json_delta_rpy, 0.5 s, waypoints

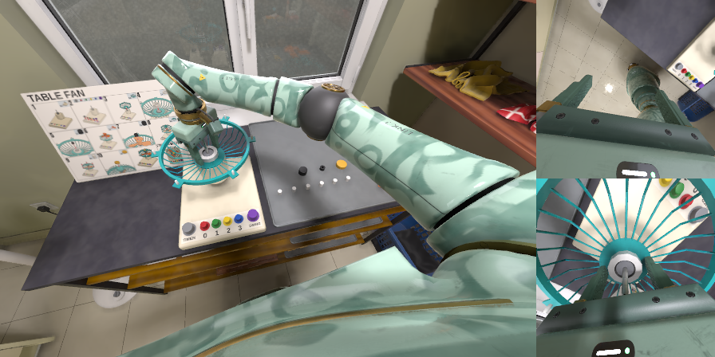R 548 31 172, 0 1 -100, -70 71 0, 66. L 305 417 386, 0 -1 -100, 28 -96 0, 110. Base. Head -18 55. Camera 145 -23 556, 55 -18 -82, -32 -95 0

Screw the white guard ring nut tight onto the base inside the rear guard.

{"right": {"position": {"x": 0.5, "y": -0.5, "z": 0.2}, "rotation": {"roll": -0.6, "pitch": -0.5, "yaw": 59.9}}, "left": {"position": {"x": 0.0, "y": -0.1, "z": -0.1}}, "base": {"forward": 0.1, "left": -0.1, "turn_left": 0.0}}
